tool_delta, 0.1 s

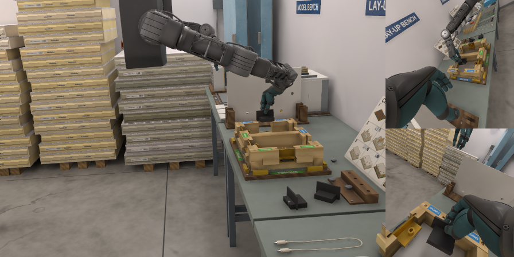R 317 480 1761, -22 98 -4, -19 0 98, 0, tips 16 40 123, 23 55 125, 5 55 125, -10 43 56. L 140 312 2056, 0 100 0, -76 0 65, 53, tips 15 -13 124, 23 -80 125, 6 -81 126, -10 -40 66. Base. Camera 657, -2 30 95, 100 6 0

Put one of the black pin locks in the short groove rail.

R484544497498499513500t501514494i499491497m500493497r500500500 L500500500500500500499t500500500i500500500m500500500r500500500 B500500500
